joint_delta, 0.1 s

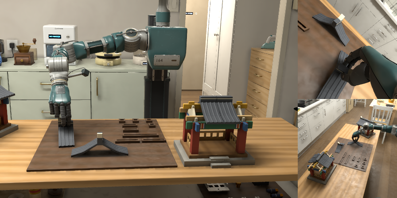R joints 49 74 -50 85 82 -53 -3, 568 -442 75, -2 1 -100, 99 15 -1, 15, tips 15 32 125, 24 62 125, 6 62 126, -10 40 66, -21 39 60. Torso joints 645. Base. Camera 1783 -278 480, -96 12 -25, 11 99 3

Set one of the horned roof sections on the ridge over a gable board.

R500500500500500500500485t501516495i499494498m500494498r500500497l500500498 B500500500
